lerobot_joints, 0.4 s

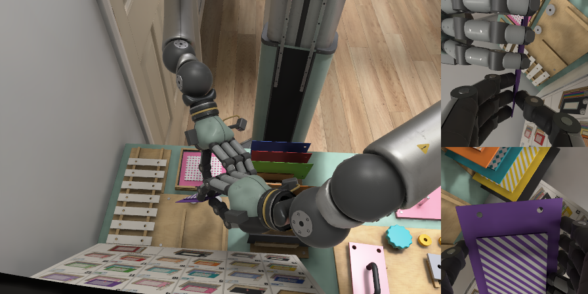R joints -19 20 -14 118 -23 -33 -9, 474 -85 175, 68 47 -56, 17 64 75, 106, tips 0 -64 146, 23 59 147, 0 59 147, -23 59 147. L joints 75 16 -99 67 -46 34 9, 539 -90 238, -27 -70 -66, 63 39 -67, 0, tips 0 9 145, 23 -7 147, 0 -8 146, -23 -9 146. Torso joints 913. Base. Camera 793 0 783, -55 -17 -82, -26 96 -2
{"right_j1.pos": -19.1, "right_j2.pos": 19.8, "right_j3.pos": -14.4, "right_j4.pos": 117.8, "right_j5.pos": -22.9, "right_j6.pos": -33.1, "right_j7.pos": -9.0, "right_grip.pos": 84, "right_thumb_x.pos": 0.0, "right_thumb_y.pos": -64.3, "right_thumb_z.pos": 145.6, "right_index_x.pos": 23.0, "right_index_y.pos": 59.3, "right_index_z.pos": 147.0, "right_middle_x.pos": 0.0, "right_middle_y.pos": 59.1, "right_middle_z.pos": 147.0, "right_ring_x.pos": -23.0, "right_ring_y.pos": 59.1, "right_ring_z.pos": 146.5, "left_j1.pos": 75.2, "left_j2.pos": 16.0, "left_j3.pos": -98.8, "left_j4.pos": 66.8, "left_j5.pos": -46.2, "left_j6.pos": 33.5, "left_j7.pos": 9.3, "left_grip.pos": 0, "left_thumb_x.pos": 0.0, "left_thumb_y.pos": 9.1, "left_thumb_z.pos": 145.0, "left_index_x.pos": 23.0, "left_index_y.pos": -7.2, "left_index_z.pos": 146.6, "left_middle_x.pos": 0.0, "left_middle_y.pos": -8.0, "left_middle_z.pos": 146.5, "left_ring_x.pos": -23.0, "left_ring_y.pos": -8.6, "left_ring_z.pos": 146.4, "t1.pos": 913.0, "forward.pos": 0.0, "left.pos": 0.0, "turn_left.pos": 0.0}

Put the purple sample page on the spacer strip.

{"right_j1.pos": -19.4, "right_j2.pos": 19.9, "right_j3.pos": -14.2, "right_j4.pos": 117.7, "right_j5.pos": -22.9, "right_j6.pos": -32.6, "right_j7.pos": -8.9, "right_grip.pos": 72, "right_thumb_x.pos": 0.0, "right_thumb_y.pos": -57.0, "right_thumb_z.pos": 147.1, "right_index_x.pos": 23.0, "right_index_y.pos": 55.0, "right_index_z.pos": 147.8, "right_middle_x.pos": 0.0, "right_middle_y.pos": 54.5, "right_middle_z.pos": 147.8, "right_ring_x.pos": -23.0, "right_ring_y.pos": 53.3, "right_ring_z.pos": 147.0, "left_j1.pos": 75.1, "left_j2.pos": 15.7, "left_j3.pos": -98.8, "left_j4.pos": 66.6, "left_j5.pos": -46.1, "left_j6.pos": 33.5, "left_j7.pos": 9.2, "left_grip.pos": 8, "left_thumb_x.pos": 0.0, "left_thumb_y.pos": 17.6, "left_thumb_z.pos": 145.0, "left_index_x.pos": 23.0, "left_index_y.pos": -14.5, "left_index_z.pos": 146.5, "left_middle_x.pos": 0.0, "left_middle_y.pos": -14.4, "left_middle_z.pos": 146.5, "left_ring_x.pos": -23.0, "left_ring_y.pos": -15.1, "left_ring_z.pos": 146.4, "t1.pos": 913.0, "forward.pos": -0.1, "left.pos": -0.1, "turn_left.pos": 0.0}
